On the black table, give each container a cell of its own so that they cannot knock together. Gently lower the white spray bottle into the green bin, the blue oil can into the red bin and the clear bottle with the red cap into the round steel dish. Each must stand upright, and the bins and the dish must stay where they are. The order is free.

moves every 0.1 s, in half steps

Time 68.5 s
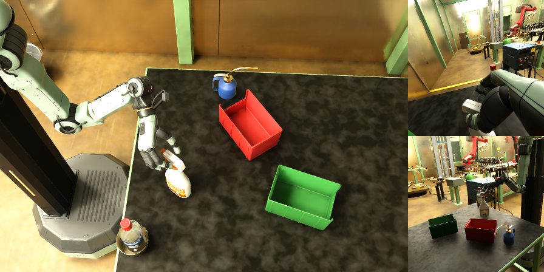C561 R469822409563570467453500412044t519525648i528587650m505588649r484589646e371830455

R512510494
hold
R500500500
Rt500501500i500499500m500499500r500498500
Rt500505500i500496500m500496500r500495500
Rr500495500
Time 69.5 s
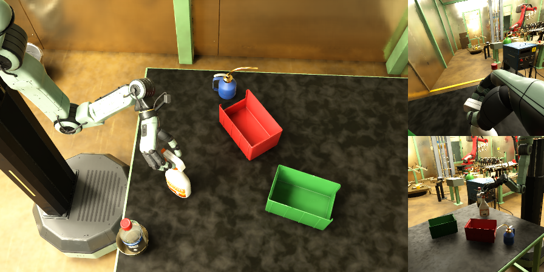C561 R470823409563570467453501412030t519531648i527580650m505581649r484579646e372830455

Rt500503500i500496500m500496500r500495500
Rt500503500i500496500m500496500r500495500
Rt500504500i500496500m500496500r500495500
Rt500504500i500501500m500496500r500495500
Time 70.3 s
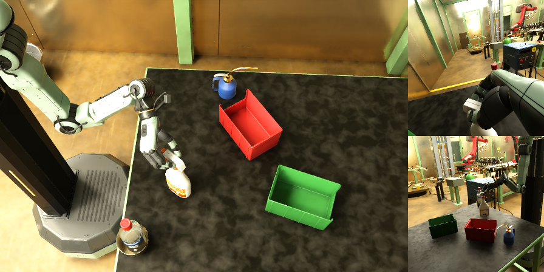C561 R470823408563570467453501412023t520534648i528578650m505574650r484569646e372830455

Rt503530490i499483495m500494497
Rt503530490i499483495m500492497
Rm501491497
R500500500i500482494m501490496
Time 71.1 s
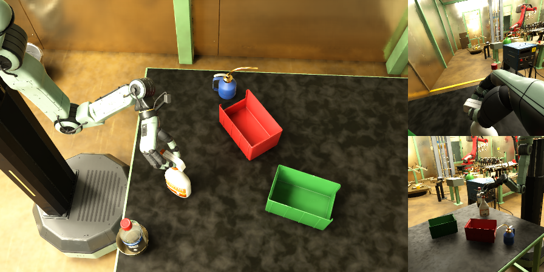C561 R470823409563570467453501412019t519538648i528577650m505575650r484571646e372830455

R504460500500498500500
R514438498498496500500
R528422497498494498500
R550422493500488498500
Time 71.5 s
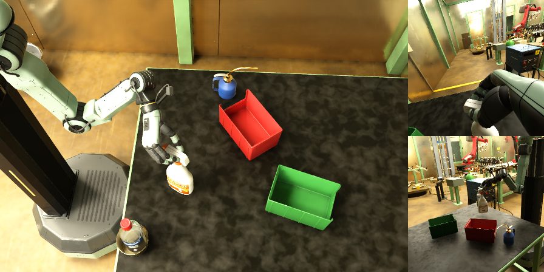C561 R475810408565570469456500410019t518538648i528576650m505575650r484571646e380828455

R572432490500484500500
R586444488500480500500
R590450486500478498500t506527490
R590454486500478498500
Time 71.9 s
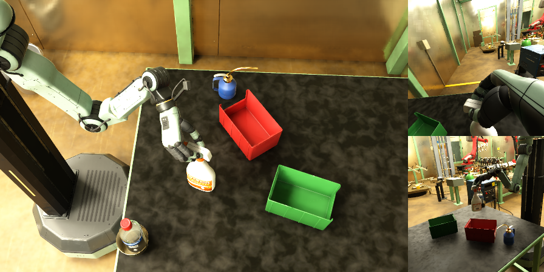C561 R492800405568570478469501405019t518538648i528576650m505575650r484571646e398822452

R590458488498478498500
R594462488498478498500r500497499
R596466488500478498500
R598468488500478498500
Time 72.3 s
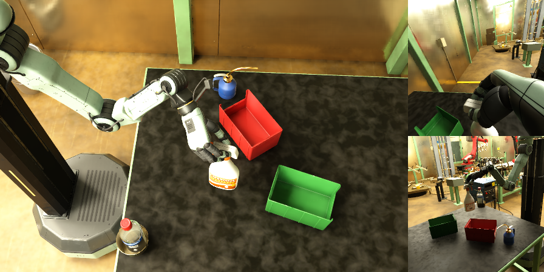C561 R516792402570570491487500401019t518538648i528576650m505575650r484569645e412813448

R598470486500478498500t506527490m500489495r500501500
R596470486500476498500
R596472486500476498500
R598476486500476496500r500498499
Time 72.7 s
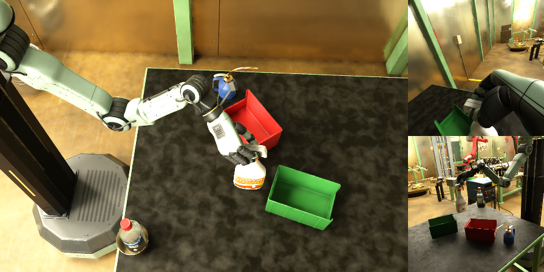C561 R538787399571571503504500400019t519538648i528576650m505575650r484570645e424802442

R600480486500476496500
R598486488500478498500
R594488488500478498500
R584492488500480498500
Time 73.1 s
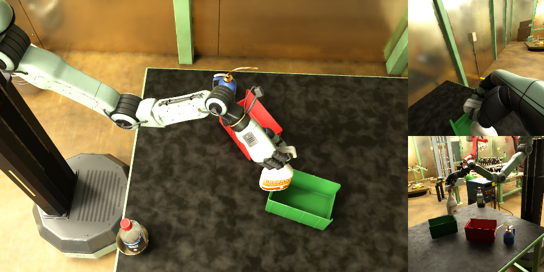C561 R560785396569571516521501402019t519538648i528576650m505575650r484569645e435788435

R572494490500484496500
R566494490500486496500
R558494493500486498500
R552492493500488498500
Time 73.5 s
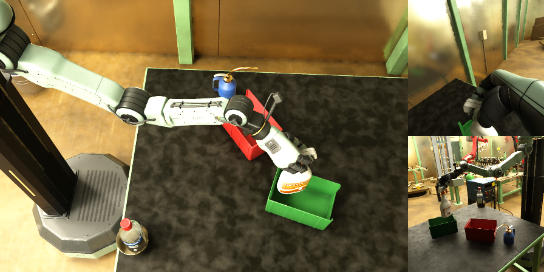C561 R575786394567570524533501405019t519538648i528576650m505575650r484569645e443774431

R542494495500490498500
R522492497
hold
Rt507527490i499482493
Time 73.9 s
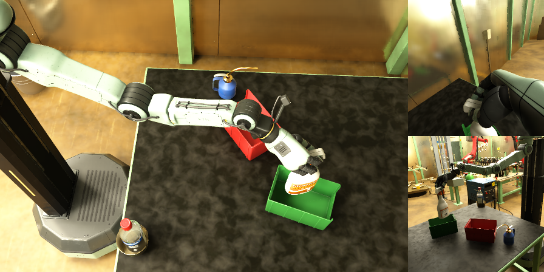C561 R579785393567570526536500407019t519538648i528576650m505575650r484569645e446765429

hold
hold
hold
hold
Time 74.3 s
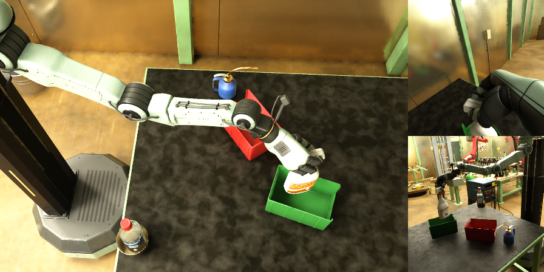C561 R579785393567570526536500407019t519538648i527576650m505575650r484569645e446765429

R496490502
hold
hold
R496494500
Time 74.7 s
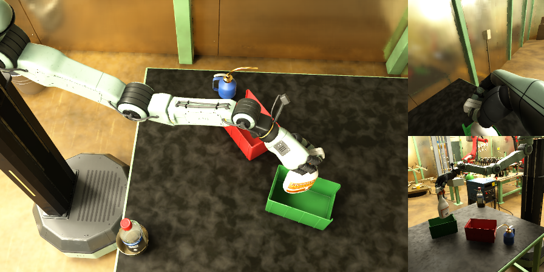C561 R579785393567570526535500407019t519538648i527576650m505574649r484569645e446765429

hold
R496500500
R496514500e500518498
R496530500e500534498
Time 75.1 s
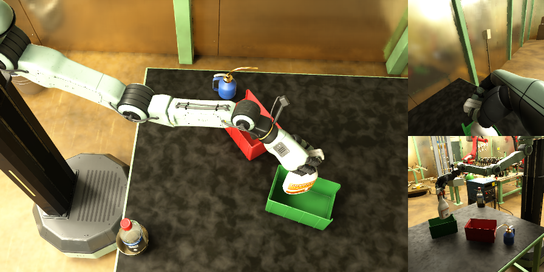C561 R579787393567570526536500407019t519538648i527576650m505574649r484569645e446767429

R498538500e500542498
R500530500e500540498
R498516500e500530498
Re500510500
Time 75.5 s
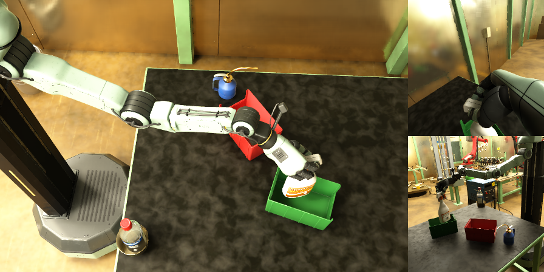C561 R580795393567570526536500407019t519538648i527576650m505574649r484569645e446775429

R494490500
hold
hold
hold
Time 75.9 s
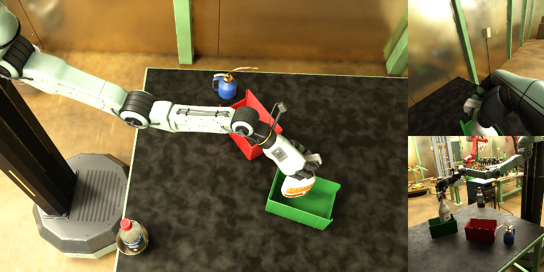C561 R579795393567570526535500407019t519538648i527576650m505574649r484569645e446775429

R498520500500504500500
R498544502500508498500
R498562502500508498500
R498566502
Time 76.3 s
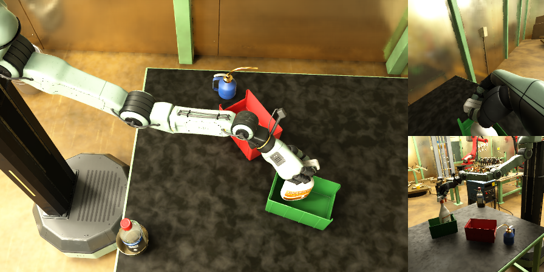C561 R580806393568569522531500405019t520538648i527576650m505574649r484569645e445778430

R496564502500502500500
R496554500
R496540500
R496532500
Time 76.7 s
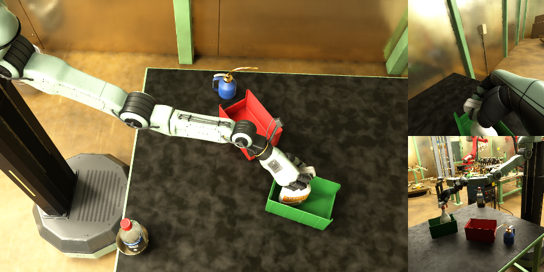C561 R579819393568569522531500405019t520538648i527576650m505574649r484569645e444780431

R498522500
R498516500
R496506500
hold
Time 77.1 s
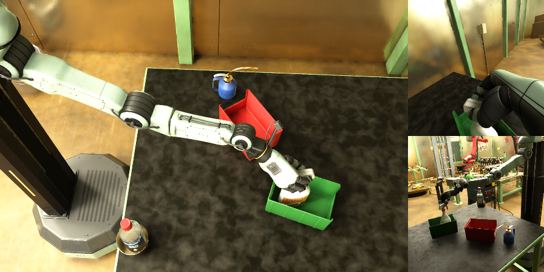C561 R579822393569569522531500405018t520538648i527576650m505574649r484569645e445779431

hold
hold
R500502500t504521493i499486495m501492497
Rt501507498i500495499m500497499
Rt500499500i500501500m500501500r500501500
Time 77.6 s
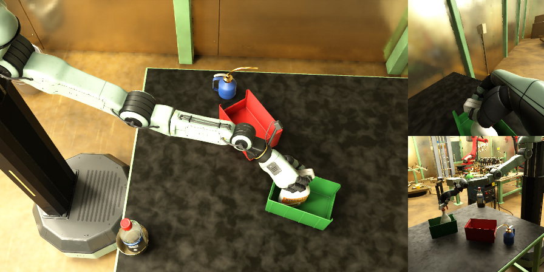C561 R579822393569569522531500405019t520537648i527577650m505574650r484568645e445778431

hold
Ri500501500m500501500r500502500
Rt500500499i500501500m500501500r500502500
Rt500498500i500503500m500503500r500504500
Rt500493500i500507500m500507500r500509500
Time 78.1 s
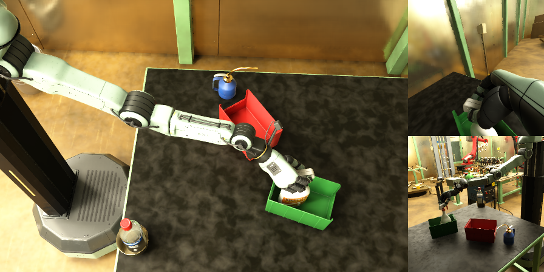C561 R579822393569569522531500405024t520535648i527579650m505577650r484571645e445779431

Rt500490500i500507500m500508500r500512501
Rt500493500i500504500r500511501
Rt500498500
Ri500499500r500503500
